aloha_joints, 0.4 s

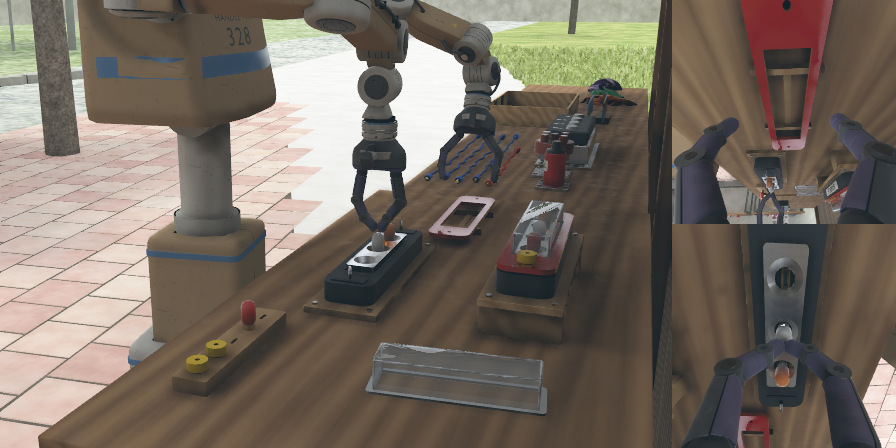R joints 89 3 -110 91 -70 -2 7, 348 -82 100, 0 0 -100, -99 16 0, 0, tips 0 -7 146, 0 8 147. L joints 85 27 -131 36 -50 53 -74, 481 351 97, -6 -40 -91, 99 -15 0, 98, tips 0 58 146, 0 -57 147. Torso joints 642. Base. Camera 546 -1359 476, -20 94 -28, 98 21 0
[1.487, 0.480, -2.285, 0.636, -0.864, 0.931, -1.289, 0.78, 0.000, 0.058, 0.146, 0.000, -0.057, 0.147, 1.548, 0.046, -1.928, 1.582, -1.213, -0.033, 0.126, 0.00, 0.000, -0.007, 0.146, 0.000, 0.008, 0.147, 0.642, 0.000, 0.000, 0.000]

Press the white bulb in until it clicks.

[1.486, 0.479, -2.286, 0.635, -0.864, 0.932, -1.289, 0.78, 0.000, 0.057, 0.147, 0.000, -0.057, 0.147, 1.532, 0.042, -1.939, 1.562, -1.201, -0.042, 0.112, 0.00, 0.000, 0.008, 0.139, 0.000, -0.013, 0.137, 0.642, 0.000, 0.000, 0.000]
